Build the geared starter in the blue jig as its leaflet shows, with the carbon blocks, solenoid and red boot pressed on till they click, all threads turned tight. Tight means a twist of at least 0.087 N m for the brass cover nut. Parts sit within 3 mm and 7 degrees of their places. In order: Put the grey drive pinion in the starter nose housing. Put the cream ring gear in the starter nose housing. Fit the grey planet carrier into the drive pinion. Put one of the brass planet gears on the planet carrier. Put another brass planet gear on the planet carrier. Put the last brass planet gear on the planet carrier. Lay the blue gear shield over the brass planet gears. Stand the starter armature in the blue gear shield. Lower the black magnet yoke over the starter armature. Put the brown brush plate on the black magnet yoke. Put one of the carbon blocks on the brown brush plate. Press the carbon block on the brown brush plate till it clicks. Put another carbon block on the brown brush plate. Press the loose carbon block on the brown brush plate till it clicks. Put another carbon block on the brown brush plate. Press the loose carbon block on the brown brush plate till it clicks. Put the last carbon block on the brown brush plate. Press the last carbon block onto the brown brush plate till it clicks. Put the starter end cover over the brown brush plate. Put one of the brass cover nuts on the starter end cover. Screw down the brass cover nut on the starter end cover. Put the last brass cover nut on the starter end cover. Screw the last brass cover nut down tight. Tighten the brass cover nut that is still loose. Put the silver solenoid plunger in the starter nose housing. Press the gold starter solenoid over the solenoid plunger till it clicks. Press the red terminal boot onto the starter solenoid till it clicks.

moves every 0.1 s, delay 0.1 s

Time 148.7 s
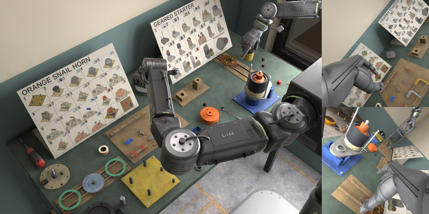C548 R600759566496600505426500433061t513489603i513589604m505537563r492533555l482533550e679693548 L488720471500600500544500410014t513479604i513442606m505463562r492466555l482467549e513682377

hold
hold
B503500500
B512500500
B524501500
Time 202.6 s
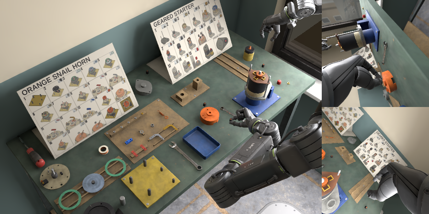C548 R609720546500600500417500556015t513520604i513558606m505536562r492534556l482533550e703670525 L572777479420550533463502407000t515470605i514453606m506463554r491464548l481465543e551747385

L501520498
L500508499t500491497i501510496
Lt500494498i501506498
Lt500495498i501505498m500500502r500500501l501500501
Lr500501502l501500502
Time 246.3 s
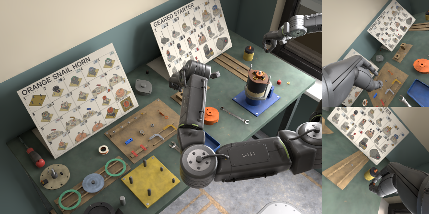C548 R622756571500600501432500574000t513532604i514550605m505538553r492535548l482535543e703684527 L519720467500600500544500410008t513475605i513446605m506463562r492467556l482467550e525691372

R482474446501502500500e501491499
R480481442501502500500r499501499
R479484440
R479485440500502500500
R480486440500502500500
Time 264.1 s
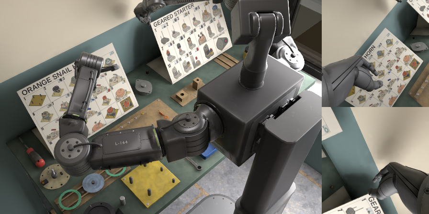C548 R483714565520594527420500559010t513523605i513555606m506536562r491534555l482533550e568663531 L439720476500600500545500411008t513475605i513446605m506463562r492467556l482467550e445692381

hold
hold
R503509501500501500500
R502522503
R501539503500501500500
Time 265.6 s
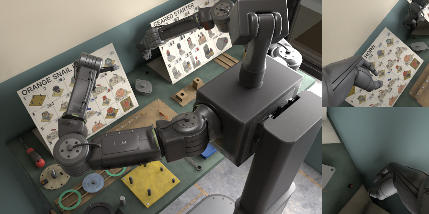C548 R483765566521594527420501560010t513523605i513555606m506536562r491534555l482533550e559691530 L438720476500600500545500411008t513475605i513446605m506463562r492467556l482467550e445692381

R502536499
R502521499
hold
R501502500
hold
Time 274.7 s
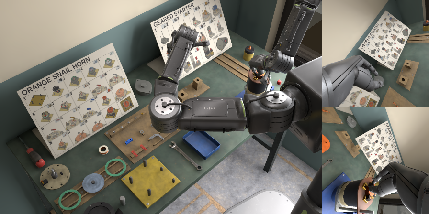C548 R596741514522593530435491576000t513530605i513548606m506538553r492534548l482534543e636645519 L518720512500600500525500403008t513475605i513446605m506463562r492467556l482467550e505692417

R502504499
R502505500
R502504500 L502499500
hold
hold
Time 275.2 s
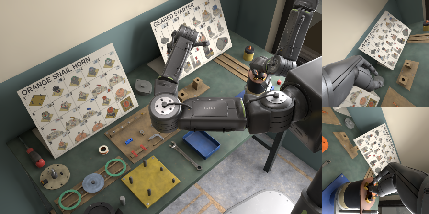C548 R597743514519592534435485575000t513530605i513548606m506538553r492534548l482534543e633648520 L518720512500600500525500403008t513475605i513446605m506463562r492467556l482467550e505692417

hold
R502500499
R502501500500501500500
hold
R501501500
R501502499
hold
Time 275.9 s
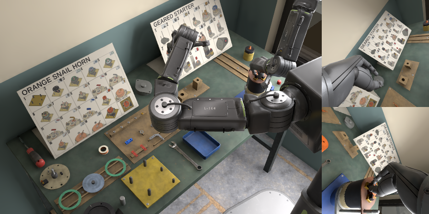C548 R597743514519592534436485575000t513530605i513548606m506538553r492534548l482534543e633648520 L518720512500600500525500403008t513475605i513446605m506463562r492467556l482467550e505692417

R502501499
hold
R502500499
R502500499
R502500499499500500500
R502501500498500499500
R501501500496500497500
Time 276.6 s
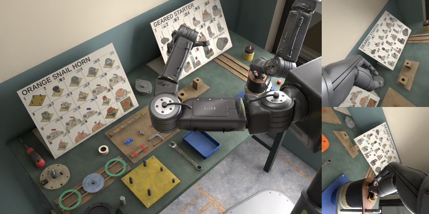C548 R597744514519592534436486576000t513530605i513548606m506538553r492534548l482534543e633649520 L518720512500600500525500403008t513475605i513446605m506463562r492467556l482467550e505692417

R500501501495500496500
R500500501496500497500
hold
hold
hold
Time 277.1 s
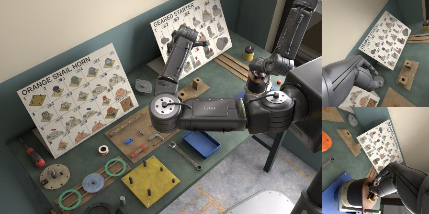C548 R597745514523593529436492576000t513530605i513548606m506538553r492534548l482534543e635648521 L518720512500600500525500403008t513475605i513446605m506463562r492467556l482467550e505692417

Rt502508497i502490496r500501500l500501500
Rt501503499i501497499
Rt500499500i500501500r500499500l500499500
Ri499502500r500499500l500499500
Rt499498500i499502500
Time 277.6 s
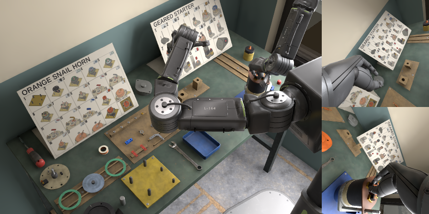C548 R597744514523593529436492576002t513529605i514549606m506538553r492534548l482534543e635648521 L518720512500600500525500403008t513475605i513446605m506463562r492467556l482467550e505692417

Rt500498500i500502500
Rt500494500i499506500m500500501r500500501l500500501
Rt500497500i500504500m500500502r500500502l501499502
Ri500503499m500499506r500501504l501499504
Ri500500499m500499504r500500504
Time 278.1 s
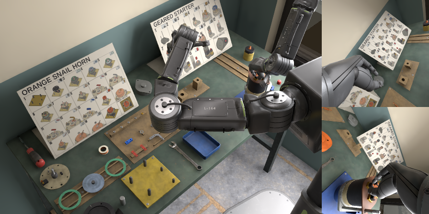C548 R597744514523593529436492576009t513524605i513554606m506538554r492534549l482533545e635648521 L518720512500600500525500403008t513475605i513446605m506463562r492467556l482467550e505692417

Rm500499506
Rm500500504l500500501
Rm499500504r500500502l500500501
Rl500500501
Rl500500501
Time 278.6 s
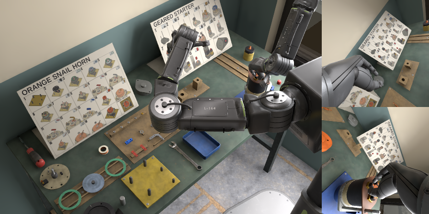C548 R597744514523593529436492576008t513525605i513554605m505536562r492534554l482533548e635648521 L518720512500600500525500403008t513475605i513446605m506463562r492467556l482467550e505692417

Rm500500501r500500502l500500502
hold
R501496499e501495497
R502489499499500501500e505487494
R503486499496500503500e515485499
R505489498491501507500e525491509
R507495497487501511500e534499518
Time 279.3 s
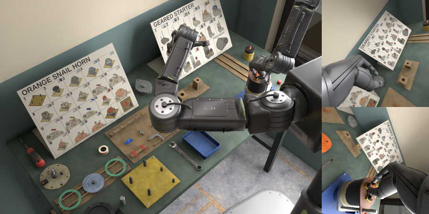C548 R597742514522594528436493576008t513525605i513554605m505536562r492534556l482533550e637645520 L518720512500600500525500403008t513475605i513446605m506463562r492467556l482467550e505691417

R509498497484501513500e541504523
R509499497484501513500e542507523
R507499497486501512500e537508520
R506501497489500509500
R504504498
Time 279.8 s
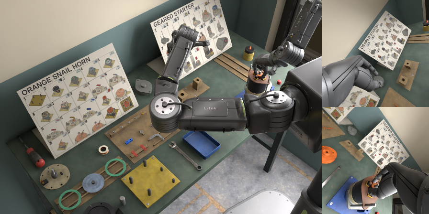C548 R599741512506600507438498578008t513525605i513554605m505536562r492534556l482533550e652646528 L518720512500600500525500403008t513475605i513446605m506463562r492467556l482467550e505692417

R503507499497500502500
R502508499
R502508499
R503510498
R503511498
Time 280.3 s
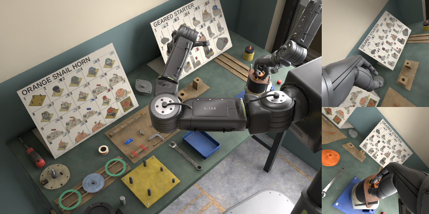C548 R599743512501600502438499578008t513525605i513553605m505536562r492534556l482533550e655649532 L518720511500600500525500403008t513475605i513446605m506463562r492467556l482467550e505692417

Ri500501501
hold
Ri500501502
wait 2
R503510500
hold
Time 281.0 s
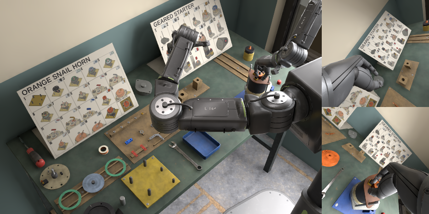C548 R599743512500600503438498578007t513525605i513553605m505536562r492534556l482533550e655650532 L518720511500600500525500403008t513475605i513446605m506463562r492467556l482467550e505692417

R503510501
R503510500
Ri499504502
hold
hold
Ri499505501
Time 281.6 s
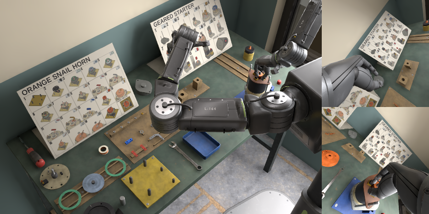C548 R599743512500600503438498578007t513525605i513551606m505536562r492534556l482533550e656650532 L518720511500600500525500403008t513475605i513446605m506463562r492467556l482467550e505692418

Ri499506501
R503511501
Ri499506501
R503510501i499507501
hold
Ri499508502
hold
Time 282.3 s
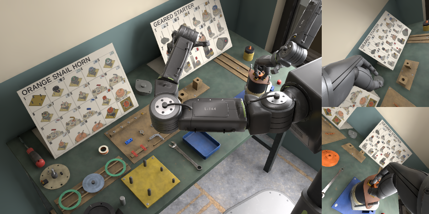C548 R599743512500600503437498578007t513525605i513552604m505537562r492534556l482533550e656650532 L518720511500600500525500403008t513475605i513446605m506463562r492467556l482467550e505692418

Ri499508502
R503509500i499509502
R502503499
R501496498e499494496
R500490498i498509502e502489494
R500485499e505486493
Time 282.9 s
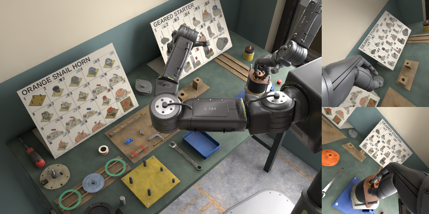C548 R599742512501600501438500578011t513525605i512559606m505537562r492534556l482533550e656648531 L518720512500600500525500403008t513475605i513446605m506463562r492467556l482467550e505692418

R501487498i500497500
Ri501494499
Ri501493499
hold
hold
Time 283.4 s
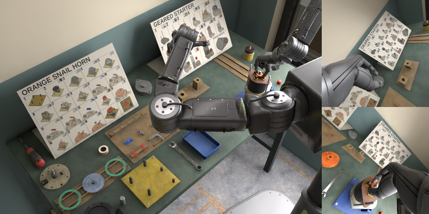C548 R599738512502600501438500578008t513525605i513554606m505536562r492534556l482533550e657645530 L518720512500600500525500403008t513475605i513446605m506463562r492467556l482467550e505691417

hold
R501505500
R502510500
R502513500
R502512500
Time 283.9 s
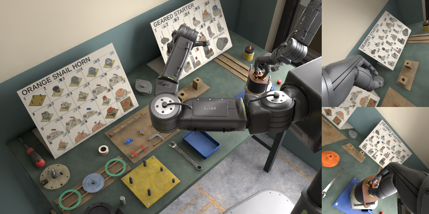C548 R599741512502600501438500578008t513524605i513554606m505536562r492534556l482533550e656648531 L518720512500600500525500403008t513475605i513446605m506463562r492467556l482467550e505691417

R502510500
R503508500
R504510499i500501500
R504512500
R504513500
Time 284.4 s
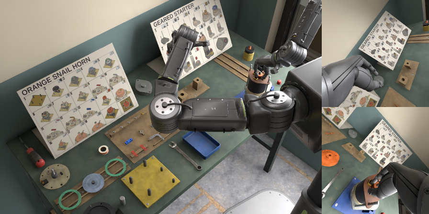C548 R599743512500600503438498578007t513525605i513553605m505536562r492534556l482533550e655650532 L518720511500600501525501403008t513475605i513446605m506463562r492467556l482467550e505691417

hold
hold
hold
R503504498i499503502e497499498
R502497498e499493495
R501490498i499503502
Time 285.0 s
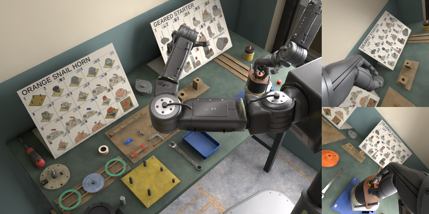C548 R599743512500600503438498578007t513525605i513553605m505536562r492534556l482533550e656649531 L518720512500600500525500403008t513475605i513446605m506463562r492467556l482467550e505692418

R501485499
R501486499i500500499
hold
Ri500499499
R501499499
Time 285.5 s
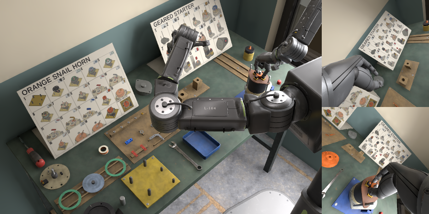C548 R599739512502600501438500578008t513525605i513554605m505536562r492534556l482533550e658645530 L518720512500600500525500403008t513475605i513446605m506463562r492467556l482467550e505692417

hold
hold
Lt500501500i500498501
Lt500508501i500490502m499500510
Lt500521501i503478501m498489529
Lt500530499i506473499m497469539
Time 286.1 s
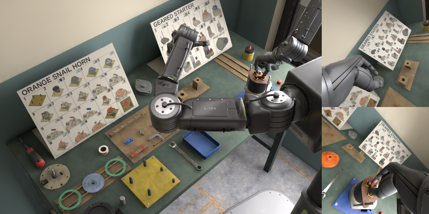C548 R599738512502600501438500578008t513525605i513554605m505537562r492534556l482533550e657645530 L518720512500600500525500403014t513478605i513441607m505464568r492467556l482467550e505692417

Lt500529497i506475497m498451532
Li505484497m501460515
Lt500509498m502475503
Lm502489500
hold
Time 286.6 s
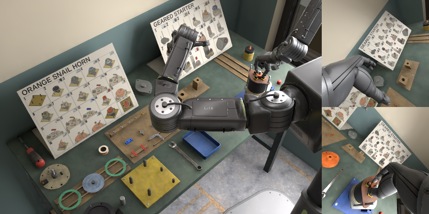C548 R599738512502600501438500578008t513525605i513554605m505537562r492534556l482533550e657645530 L518720512500600500525500403081t513510603i520411604m504415605r492467556l482467550e505692417

hold
R501487500 L491499507500500502500t500499501i500501501m501500500
R502473501 L479499516499500504500t500492501i500506501m500502500
R506458508e536472485 L464499526498499506500t500491501i500508501m500505500
R512452517500499500500e551473484 L455500532498499507500t500494501i500506501m500507500
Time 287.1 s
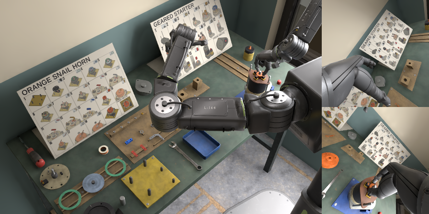C548 R599735512502600501438500578008t513525605i513554605m505537562r492534556l482533550e660643529 L515720514498600500525500403081t512510603i520413605m505411605r492467556l482467550e505692419

R520460531500498501500e565492495 L449499536498499508500t500491501i500506499m500511500
R527473543e575520510 L447500538498499509500m500512500
R532488553500498500500e577544519 L447503539498498510500t500494499m500512500
R534496557500498500500e574557517 L449509538499498510500t500495499i501505499m500512500
R535500558500497500500e567560510 L457524531499499509500t500492500i500510500m500505500
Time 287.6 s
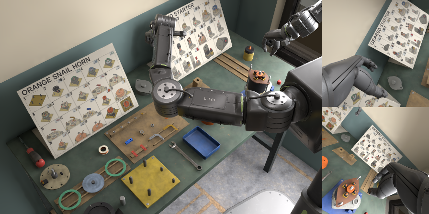C548 R608720528501600501436500576008t513525605i513554605m505537562r492534556l482533550e693648530 L491721530487599495527499404058t513496605i519424606m505428605r492467556l482467550e508691438

R535500557e559550500 L468540522500499507500t500491500m500505500
R536500556500498500500e549545494 L481555511t500497500i500500499r500500499
R535499555500498500500e539535491 L491563504t500502500i500501500
R535500556500497500500 L497567500t500498500i500501500
R534500556 L500568499t500496499i500504500m500502499
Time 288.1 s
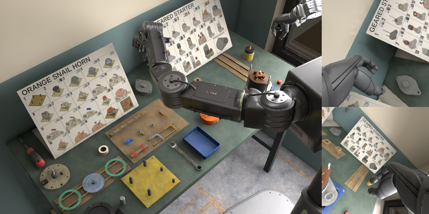C548 R623720553500600500433500574008t513525605i513554605m505537562r492534556l482533550e715667528 L480740538481598494528500404045t512491605i520432605m505434606r492467555l482467550e512699445

R533500556501497500500 L500568499500500501500t500500499i500502500m500500499
R532499554 L500566499t500499500i500501500
R527499545501498500500 L501556498m500499500
R521499534 L501542498
R513499519 L501525498t500499500
